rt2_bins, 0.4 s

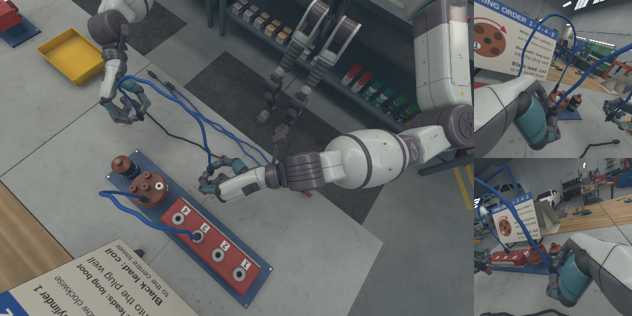R 896 -171 129, -2 77 -64, 100 2 0, 3, tips 24 41 133, 27 73 135, 9 56 79. L 887 101 150, 2 -82 -57, -100 -2 -1, 5, tips 24 -39 133, 27 -75 136, 9 -56 78. Base. Camera 994 231 719, -31 -16 -94, -64 77 8

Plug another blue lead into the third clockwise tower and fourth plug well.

0 125 139 138 136 128 127 255 128 123 130 127 132 130 128 128 127 127 127 124 131 128 127 255 128 128 128 128 128 128 128 128 128 128 128 128
